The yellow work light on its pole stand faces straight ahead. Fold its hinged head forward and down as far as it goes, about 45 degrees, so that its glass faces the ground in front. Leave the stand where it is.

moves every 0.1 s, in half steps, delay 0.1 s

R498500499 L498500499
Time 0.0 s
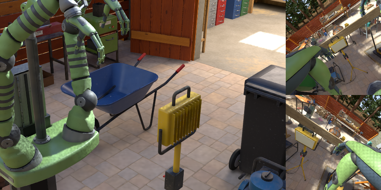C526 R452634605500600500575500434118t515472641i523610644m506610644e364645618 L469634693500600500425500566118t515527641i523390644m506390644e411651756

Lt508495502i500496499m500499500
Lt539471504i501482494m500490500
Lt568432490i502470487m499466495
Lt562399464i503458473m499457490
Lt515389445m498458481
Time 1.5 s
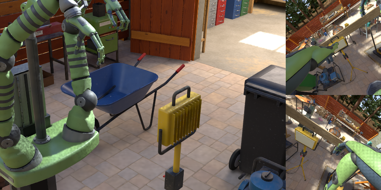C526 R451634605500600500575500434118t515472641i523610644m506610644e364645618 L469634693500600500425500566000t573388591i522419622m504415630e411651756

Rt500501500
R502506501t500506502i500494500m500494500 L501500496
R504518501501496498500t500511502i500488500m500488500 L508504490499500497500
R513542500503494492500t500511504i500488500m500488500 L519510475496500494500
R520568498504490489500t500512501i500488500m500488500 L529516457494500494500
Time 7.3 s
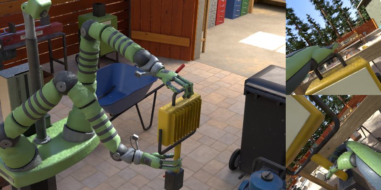C526 R542752609589517543544500410037t515515647i523567644m506567644e423673629 L541684609543582462439558554000t573388591i523420621m504416630e439643716

R497498501 L483510513
L482502515
L477500518
L472500520
L466502524
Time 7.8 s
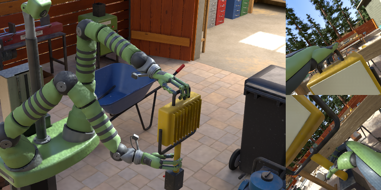C526 R542752609589517543544500410038t515514647i523567644m506567644e423673629 L537686612543582462439557554000t573388591i523418622m504416630e435643718

L462504529
Rt500502500 L457506532i499503500
L457510534
L457516534
Rt499501500 L459520534i500504500
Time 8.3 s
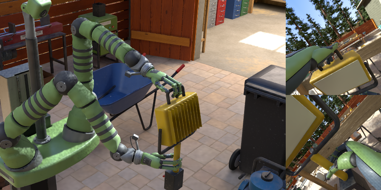C526 R542752609589517543544500410037t515515647i523567644m506567644e423673629 L530688619543582462439557554000t573388591i522418622m504416630e426643723

L459522533i500505500
L462524531
L464526530i500505500
Rt501500500 L468526527
L471524524
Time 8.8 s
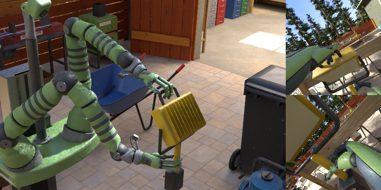C526 R542752609589517543544500410037t514515646i523567644m506567644e423673629 L523693625543582462439557554000t573388591i522420622m504416630e416644726

L474518521
L480510516
L483504511i500504499
L489504509
Li501505499
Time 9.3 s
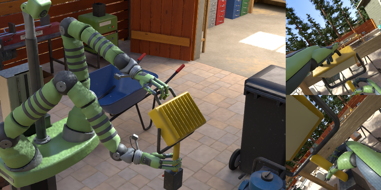C526 R542752609589517543544500410040t515512646i523567644m506567644e423673629 L519695628542582462438557554000t573388591i522418622m504416630e413644728

Rt499503500
Rt499504500 L492502504i500506499
hold
Rt499505500 Li500507499
Rt499501500i500504500m500504499 L495502502
Rt500495500i500509500m500509500 L499502497i500508498
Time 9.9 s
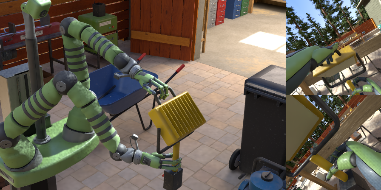C526 R542752609588517543544500410040t515512646i523567644m506567644e423673629 L519695628542582462438557554000t573388591i523418622m504416630e413644729

Rt500487499i500514500m500514500 L504502495
Rt500480497i500516500m500516500 L508502490
Rt500483497i500512500m500512500 L510500489i500504500
R496498501t500493498 L513496487i500502500
R494498500 L513486486i500501501
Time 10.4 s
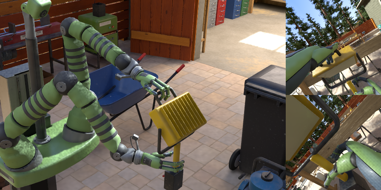C526 R542752609589517543544500410082t515491643i523588644m506588644e423673629 L522695626542582462438557554000t573388591i523424621m504416630e415644726

R489496496t501502500 L518464483
R484494492 L520440479i500497501
R468492487e485486495 L513418487i500496500e560498546
R451490481e478478490 L498406499
R429486478e465468484 L476404519i500498500
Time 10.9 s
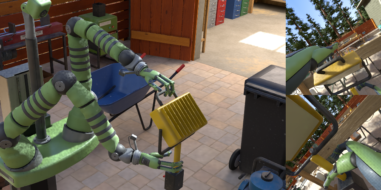C526 R537751607589517543544500410080t515494644i523588644m506588644e421671628 L525682623543582462439557554000t573388591i523421621m504416630e425643732

R414482475e455462476 L459410533
R398482476e446458473 L445424544
R393482480e441456474 L438438551
R395484485e443460476 L438454553
R406486491 L441468549
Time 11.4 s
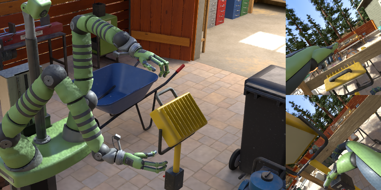C526 R516747602589517543543500410080t515494644i523588644m506588644e409662623 L514666632543582462439558554000t573388591i523420621m504416630e421646746

R427488496 L455482538
R452492498 L468490525
R475496500 L483496513
hold
R496498501
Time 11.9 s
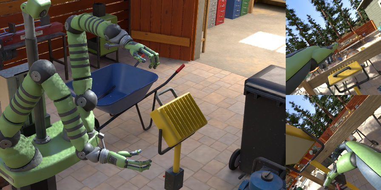C526 R506746601589517543543500410080t515494644i523588644m506588644e403658620 L508664638543582462439558554000t573388591i523420621m504416630e416648752

hold
hold
hold
hold
hold
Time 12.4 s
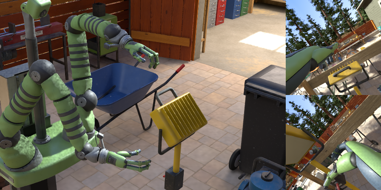C526 R506746601589517543544500410080t515494644i523588644m506588644e403658620 L508664638543582462439557554000t573388591i523420621m504416630e416648752

hold
hold
hold
hold
hold
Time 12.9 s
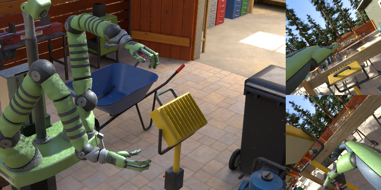C526 R506746601589517543544500410080t515494644i523588644m506588644e403658620 L508664638543582462439557554000t573388591i523420621m504416630e416648752

done
